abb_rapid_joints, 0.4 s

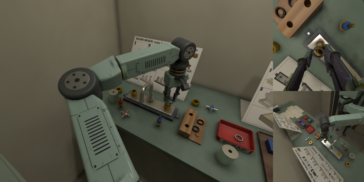R joints -69 105 81 101 73 95 100, 700 136 100, 0 0 -100, -72 69 0, 30. Torso joints 584. Base. Head 31 40. Camera 229 44 524, 66 40 -64, 52 -86 0
MoveAbsJ [-68.6,105.4,81.4,100.7,73.1,95.2,99.7], vmax, fine, tool0;
g_MoveTo 29.7;
Set_torso [583.7];
Set_base [0.0,0.0,0.0];
Set_head [31.2,39.6];

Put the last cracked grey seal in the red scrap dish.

MoveAbsJ [-60.3,107.9,82.4,102.9,70.9,93.1,80.6], vmax, fine, tool0;
g_MoveTo 19.7;
Set_base [0.1,0.1,0.0];
